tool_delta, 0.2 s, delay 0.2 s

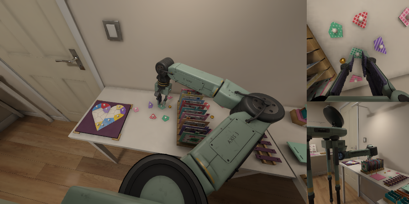R 55 490 444, 0 100 0, -87 0 50, 22. Base. Head 10 48. Camera 539, 0 74 67, 100 0 0

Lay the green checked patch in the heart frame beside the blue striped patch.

R500500503500500500500 B500500500
